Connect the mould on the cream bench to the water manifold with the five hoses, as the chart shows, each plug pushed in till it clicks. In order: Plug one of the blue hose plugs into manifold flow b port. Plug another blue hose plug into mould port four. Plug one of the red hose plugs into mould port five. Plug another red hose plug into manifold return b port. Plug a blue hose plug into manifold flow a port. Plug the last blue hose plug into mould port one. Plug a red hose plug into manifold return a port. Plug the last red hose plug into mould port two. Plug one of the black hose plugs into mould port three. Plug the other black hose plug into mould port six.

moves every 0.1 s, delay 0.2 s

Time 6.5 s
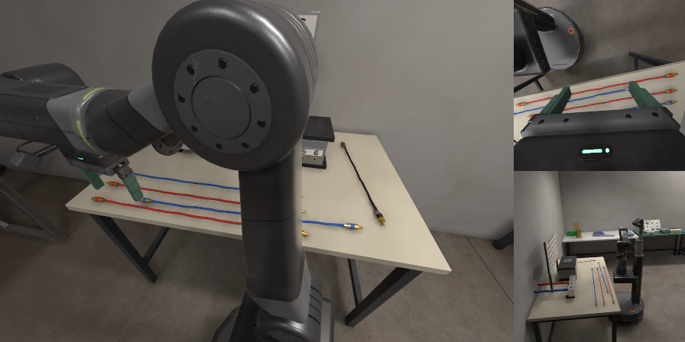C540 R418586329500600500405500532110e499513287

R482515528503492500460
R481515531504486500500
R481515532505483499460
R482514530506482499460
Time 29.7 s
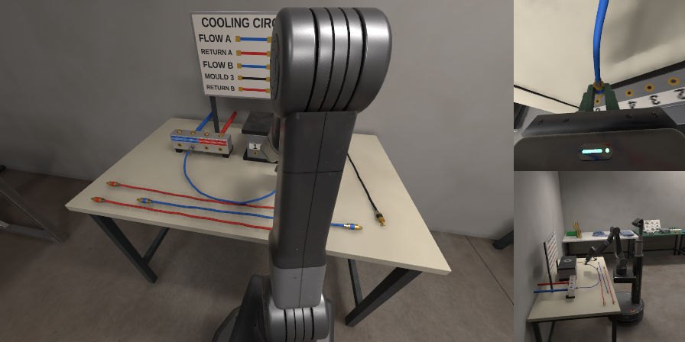C540 R540624400526587542415500552018e516514306

R489509519500482500500
R493512517500484501500
R497513514501487501500
R499512510501492500500
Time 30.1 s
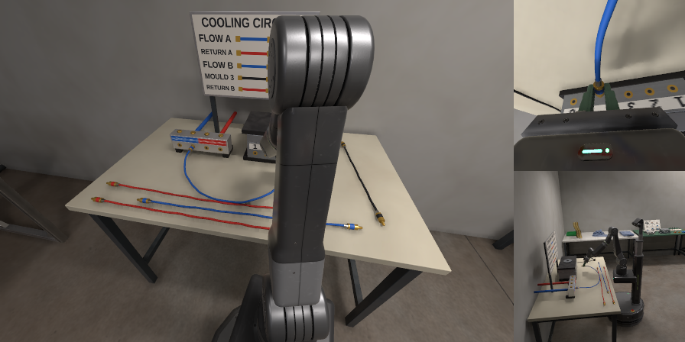C540 R536628408514587547404500528018e516516313

R500509507500495500500
R500505503
R501502500
hold
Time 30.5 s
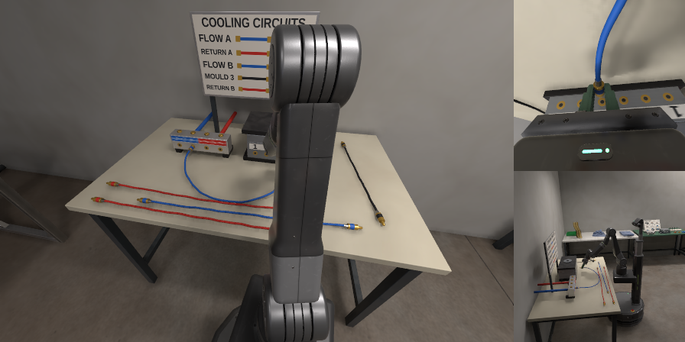C540 R535632412509587549402500520018e517518318

R500499499
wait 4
R500499499
hold
hold
R500499503
R500499508499499500500
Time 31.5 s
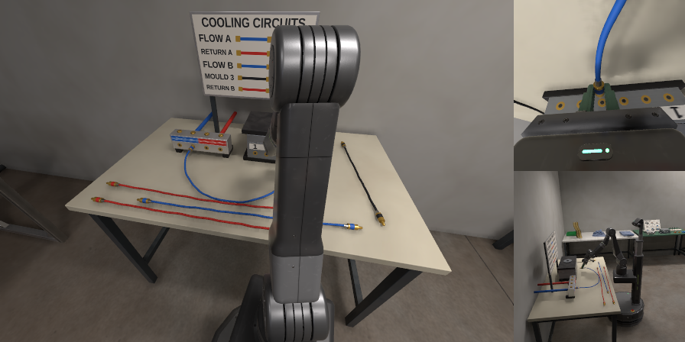C540 R535632412510587549402500520018e517518318

R501500511
R502500512499499500500
R502499512
R502499510
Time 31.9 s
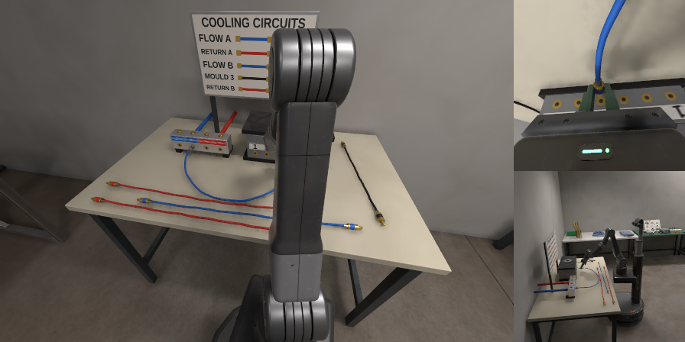C540 R536632416509587548402500519018e517519322

R502499508
R502499508
R502499508
R502499508
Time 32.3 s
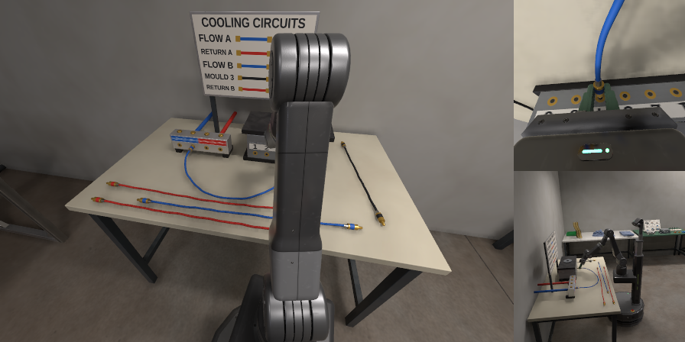C540 R537632421509588548402500519018e517520325

R502499508
R502498510
R502498510
R502499511
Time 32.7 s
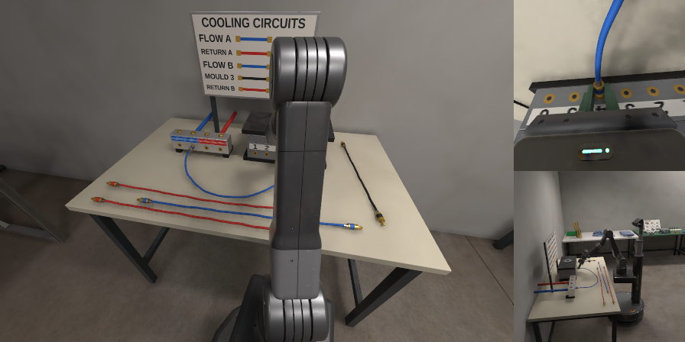C540 R537632424509588547402500519018e517521327

R502499510
hold
R501499503
R500499501
